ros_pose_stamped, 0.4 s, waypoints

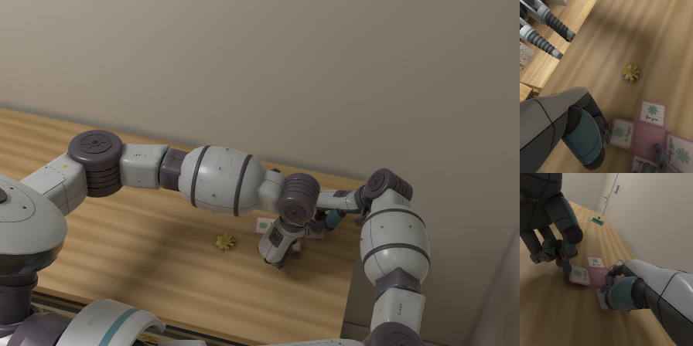R 781 -377 825, -10 11 -99, 38 92 6, 0, tips 44 96 117, 40 136 150, 7 49 80. L 677 -320 857, 55 -24 -80, 65 -47 59, 0, tips 30 -55 100, 25 -62 154, 8 -54 93. Base. Camera -297 -539 2055, 69 22 -69, 32 -95 3
right_pose: {position: {x: 0.7812, y: -0.3769, z: 0.8254}, orientation: {x: -0.191, y: -0.979, z: -0.044, w: 0.060}}
right_gripper: {position: 0.0000}
right_thumb: {thumb_x: 0.0440, thumb_y: 0.0957, thumb_z: 0.1170}
right_index: {index_x: 0.0401, index_y: 0.1362, index_z: 0.1495}
right_middle: {middle_x: 0.0074, middle_y: 0.0495, middle_z: 0.0805}
left_pose: {position: {x: 0.6770, y: -0.3198, z: 0.8567}, orientation: {x: 0.835, y: 0.450, z: 0.198, w: 0.248}}
left_gripper: {position: 0.0000}
left_thumb: {thumb_x: 0.0297, thumb_y: -0.0548, thumb_z: 0.0996}
left_index: {index_x: 0.0255, index_y: -0.0616, index_z: 0.1542}
left_middle: {middle_x: 0.0084, middle_y: -0.0544, middle_z: 0.0930}
base: {forward: 0.0000, left: 0.0000, turn_left: 0.000}

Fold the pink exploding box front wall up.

right_pose: {position: {x: 0.7803, y: -0.3782, z: 0.8209}, orientation: {x: -0.187, y: -0.980, z: -0.033, w: 0.061}}
right_thumb: {thumb_x: 0.0439, thumb_y: 0.0957, thumb_z: 0.1170}
right_index: {index_x: 0.0411, index_y: 0.1294, index_z: 0.1517}
right_middle: {middle_x: 0.0073, middle_y: 0.0495, middle_z: 0.0804}
left_pose: {position: {x: 0.6823, y: -0.3182, z: 0.8593}, orientation: {x: 0.833, y: 0.453, z: 0.200, w: 0.247}}
left_thumb: {thumb_x: 0.0303, thumb_y: -0.0547, thumb_z: 0.0996}
left_index: {index_x: 0.0265, index_y: -0.0557, index_z: 0.1522}
left_middle: {middle_x: 0.0082, middle_y: -0.0539, middle_z: 0.0935}
base: {forward: 0.0001, left: 0.0000, turn_left: 0.000}
